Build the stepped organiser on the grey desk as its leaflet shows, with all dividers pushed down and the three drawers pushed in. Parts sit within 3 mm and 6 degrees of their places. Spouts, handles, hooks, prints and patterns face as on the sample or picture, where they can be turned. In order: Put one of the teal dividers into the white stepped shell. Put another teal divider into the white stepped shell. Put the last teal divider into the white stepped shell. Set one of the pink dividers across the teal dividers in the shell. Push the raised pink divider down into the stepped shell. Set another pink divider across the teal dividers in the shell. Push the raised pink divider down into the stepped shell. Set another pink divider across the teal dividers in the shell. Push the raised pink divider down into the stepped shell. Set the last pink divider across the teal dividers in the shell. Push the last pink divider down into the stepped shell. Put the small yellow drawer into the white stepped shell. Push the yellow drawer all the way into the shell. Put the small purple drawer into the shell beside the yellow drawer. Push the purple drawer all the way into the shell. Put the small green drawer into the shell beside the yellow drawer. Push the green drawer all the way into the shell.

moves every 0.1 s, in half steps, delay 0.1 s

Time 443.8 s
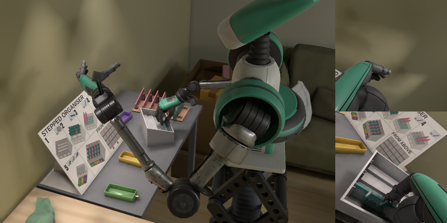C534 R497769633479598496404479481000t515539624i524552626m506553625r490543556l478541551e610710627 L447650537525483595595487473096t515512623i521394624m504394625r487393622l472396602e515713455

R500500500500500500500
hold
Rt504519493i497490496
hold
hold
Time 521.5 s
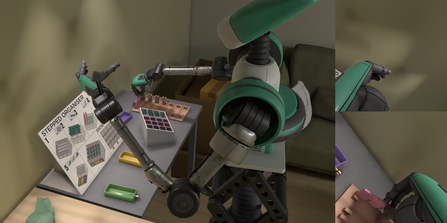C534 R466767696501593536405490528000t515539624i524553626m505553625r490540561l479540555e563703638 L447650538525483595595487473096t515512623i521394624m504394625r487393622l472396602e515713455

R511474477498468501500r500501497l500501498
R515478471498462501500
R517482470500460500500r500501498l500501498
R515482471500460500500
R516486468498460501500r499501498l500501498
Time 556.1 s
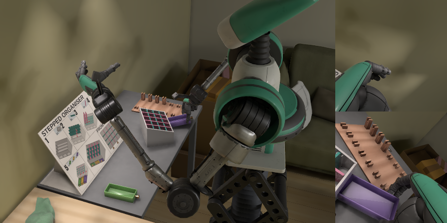C534 R525776653489599498485500599045t515515624i523575626m506574625r490543556l478542551e592672655 L447650538525483595595487473096t515512623i521394624m504394625r487393622l472396602e515713455

R494510505497492512500
hold
hold
hold
R496502500499496503500
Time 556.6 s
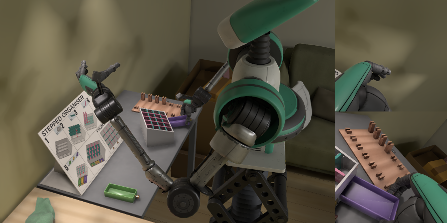C534 R524778654482598496481500598045t514515624i523575626m505574625r490543556l478542551e592672655 L447650538525483595595487473096t515512623i521394624m504394625r487393622l472396602e515713455

R492504502497494508500
R487508502496492511500
R484508503496490511500
R476506500497490508500
R471504499497490504500
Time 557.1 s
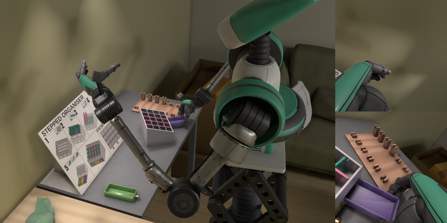C534 R521779654476597494476500597045t514514624i523574626m505573625r490543556l478542551e593672655 L447650537525483595595487473096t515512623i521394624m504394625r487393622l472396602e515713455

R455504493i500488497m502490498
R444504489t503526495m502490498
R431504486
R439510487
R455500488m500488497
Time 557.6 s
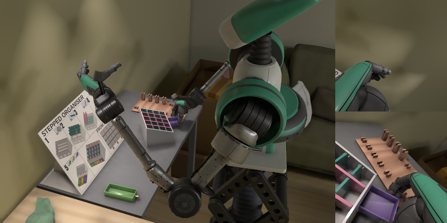C534 R511780653475597492473501596045t515513624i524573625m505573625r490543556l478542551e591678654 L447650538525483595595487473096t515512623i521394624m504394625r487393622l472396602e515713455

R473496491
R488496494
hold
hold
hold
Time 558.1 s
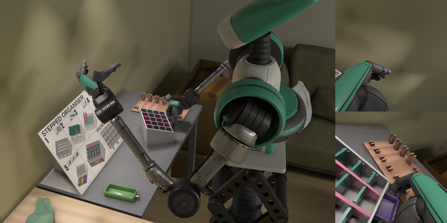C534 R506780651475597492472501596045t515513624i524573625m505573625r490543556l478542551e589682652 L447649538525483595595487473096t515512623i521394624m504394625r487393622l472396602e515713455

hold
Rt501513499i499494499m500494498
R503498501t501500500i500499500m500499500
Rt500499500i500501500m500501500
R504500500t500499500i500502500m500502500
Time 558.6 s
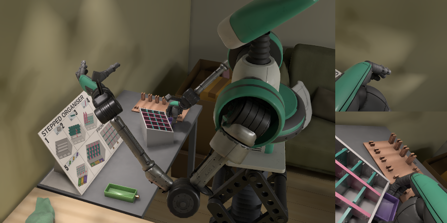C534 R506780651475597492472501596047t516511625i524574625m505573625r490543556l478542551e589682653 L447650538525483595595487473096t515512623i521394624m504394625r487393622l472396602e515713455

Rt499499500i500502500m500503500
R504500500t500498500i500503500m500503500
R510498502504500503500t499494500i500509500m500510500r500498504l500499503
R517498503508500507500t500493500i500512500m500512500
R529500506513500514500t500496500m501510500r500498507l501498506
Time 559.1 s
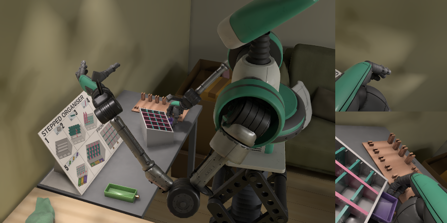C534 R507780652474596493472499596059t515507625i524581625m505581625r490542557l478541552e589681653 L447650538525483595595487473096t515512623i521394624m504394625r487393622l472396602e515713455

R539500508517500521500t500499500r500500504l501499503e512488503
R545500510521500525500r500500504
R541498516524498526500r500500502l500500502
R527496525525498528500r500500502
R512494534524498526500r500500502
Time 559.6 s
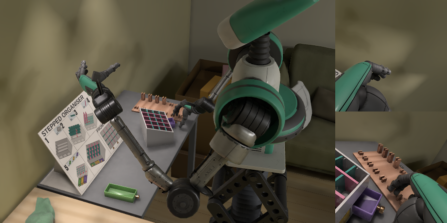C534 R516779656454588511474475593068t515505625i524588625m506588625r490541564l478539557e594680653 L447650537525483595595487473096t515512623i521394624m504394625r487393622l472396602e515713455

R499494534520500524500l500500502
R490494529515500517500r500499501
R477496513507500510500r500499501
R467496500l501500501
R463498491
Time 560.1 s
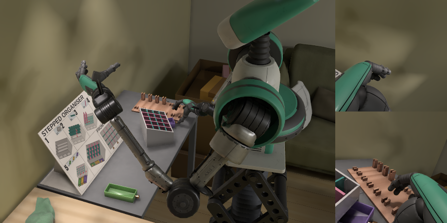C534 R513777662443580519478462590068t515505625i524588625m506588625r490540566l478539559e594684651 L447650538525483595595487473096t515512623i521394624m504394625r487393622l472396602e515713455

R464498490t500501500
R470498492
R477500493
R482500495
R487498495
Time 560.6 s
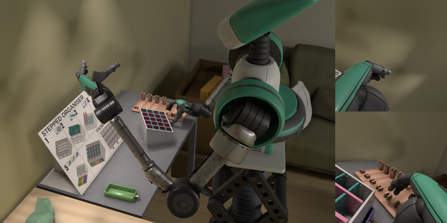C534 R505777660443580519478462590068t515505625i524588625m506588625r490540566l479539560e592688650 L447650538525483595595487473096t515512623i521394624m504394625r487393622l472396602e515713455

hold
R497500499
hold
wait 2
R515496504
R525490506502498499500
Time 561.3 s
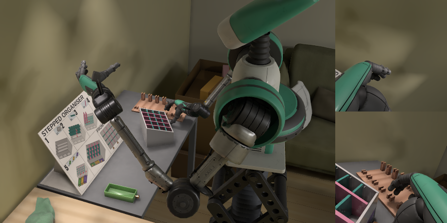C534 R504777660443580519478462590068t515505625i524588625m506588625r490540566l479539560e591689649 L447650538525483595595487473096t515512623i521394624m504394625r487393622l472396602e515713455

R521470497503488496500
R505450482501476493500
R484440468499468489500
R470442457500466487500
R458448449502464486500
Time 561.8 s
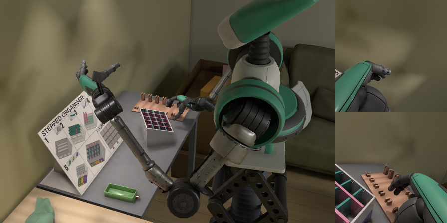C534 R506767655445583511461463585068t515505625i524588625m506588625r490540566l479539560e593675654 L447650538525483595595487473096t515512623i521394624m504394625r487393622l472396602e515713455

R454454445502462486500
R448456443503462488500
R448460443503464488500
R447464441505464487500
R445466440506464488500
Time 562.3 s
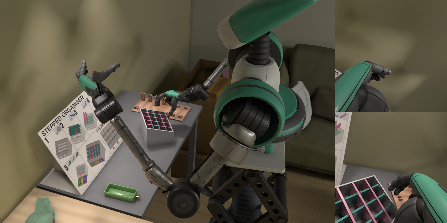C534 R496758642454589499435467569068t515505625i524588625m506588625r490540566l479539560e592670655 L447650538525483595595487473096t515512623i521394624m504394625r487393622l472396602e515713455

R444468438506464488500
R442472439506464488500
R441474437507464488500
R441476437510464489500
R440478435511462490500
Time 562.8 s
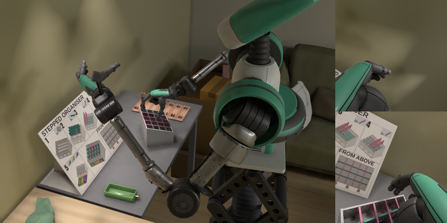C534 R480750625467594491413474541068t515505625i524588625m506588625r490540566l479539560e586677654 L447650538525483595595487473096t515512623i521394624m504394625r487393622l472396602e515713455

R440482435511462490500e447532490
R439486434511464490500
R438490434511464490500
R439498432512464492500
R439502432512464492500
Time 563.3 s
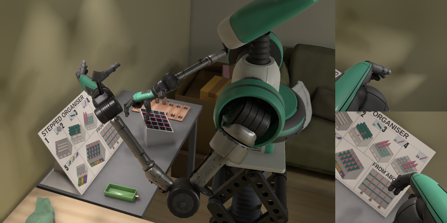C534 R467747610478597491403479512068t515505625i524588625m506588625r490540566l479539560e574684652 L447650538525483595595487473096t515512623i521394624m504394625r487393622l472396602e515713455

R440510431514464493500
R440520435514464493500
R445536440515464495500
R452548445513464496500
R465562459514466498500
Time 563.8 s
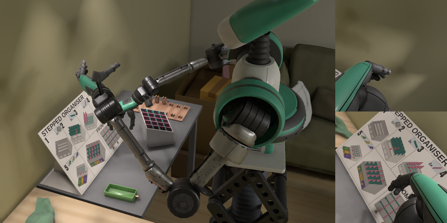C534 R452751594487599497403487480068t515505625i524588625m506588625r490540566l479539560e554691643 L447650538525483595595487473096t515512623i521394624m504394625r487393622l472396602e515713455

R476568474513470498500
R489558487509476500500
R495538494507484501500
R499518498
hold
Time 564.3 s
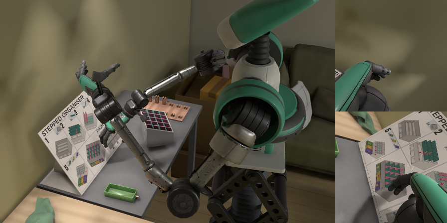C534 R446765588489599503410492456068t515505625i524588625m506588625r490540566l479539560e544694635 L447650538525483595595487473096t515512623i521394624m504394625r487393622l472396602e515713455

hold
hold
B498499504
B491495515
B480488531
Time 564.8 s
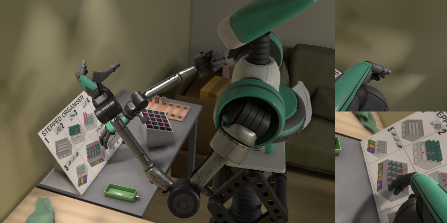C534 R446766587489599504411492455068t515505625i524588625m506588625r490540566l479539560e544694635 L447650537524483595596487473096t515512623i521394624m504394625r487393622l472396602e515713455

B469481547
B461476560
B456472569
R504496503 B453470575
B453470576
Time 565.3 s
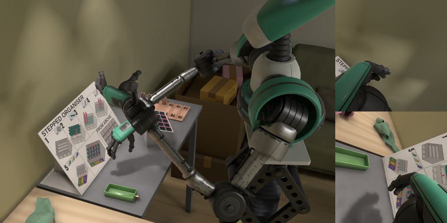C534 R459766568488599501423492437068t515505625i524588625m506588625r490540566l479539560e543694635 L471649518503483598599488494096t515512623i521394624m504394625r487393622l472396602e555713453

B456472572
B461475563
B467479552
B476485537
B487492521
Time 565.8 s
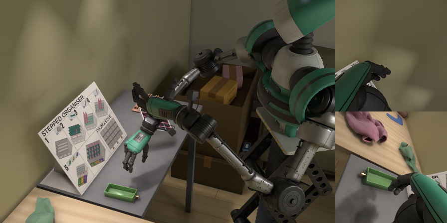C534 R473766553488599499436492423068t515505625i524588625m506588625r490540566l479539560e542694634 L494649507484483597598488514096t515512623i521394624m504394625r487393622l472396602e586713458

hold
hold
hold
hold
hold
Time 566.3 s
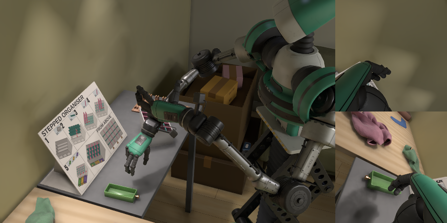C534 R473766550489599499438492422068t515505625i524588625m506588625r490540566l479539560e542694634 L495650504482483597598487516096t515512623i521394624m504394625r487393622l472396602e593713460

hold
hold
hold
hold
R498504492503496501500
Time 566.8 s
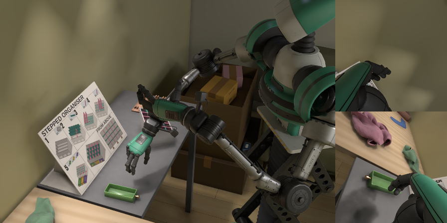C534 R474766551488599499438492422068t515505625i524588625m506588625r490540566l479539560e542694635 L496650505482483597598487516096t515512623i521394624m504394625r487393622l472396602e593713460

R497508484503490501500
R491508462506482504500
R485508445509474505500
R483506428512468506500
R481506427512466507500
